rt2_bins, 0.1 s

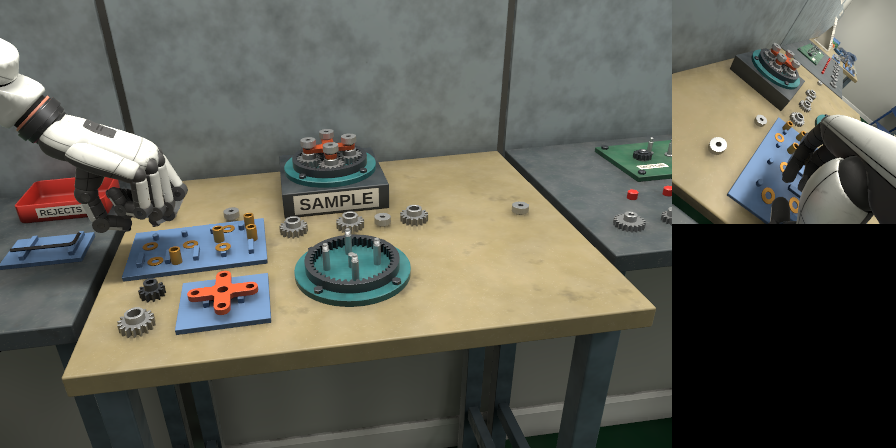R 693 4 891, 0 -3 -100, 17 -98 3, 10, tips 24 44 155, 25 89 156, 9 61 105, -14 57 94, -30 55 84. Base. Camera -70 -291 1289, 88 1 -47, -2 -100 -6

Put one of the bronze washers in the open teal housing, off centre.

0 128 128 127 128 128 128 237 128 128 128 128 128 128 128 128 128 128 128 128 128 128 128 128 128 128
